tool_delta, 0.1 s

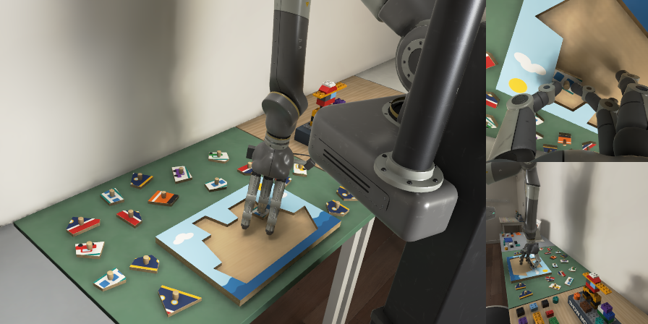R 116 735 1018, -7 100 1, -17 0 -99, 16, tips 0 -22 176, 30 96 176, 0 18 178, -30 96 176. Base. Camera 782, 4 52 85, 100 -9 0

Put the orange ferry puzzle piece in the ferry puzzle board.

R497500489500500502522t500490500i500521487m500511500r500521487 B500500500
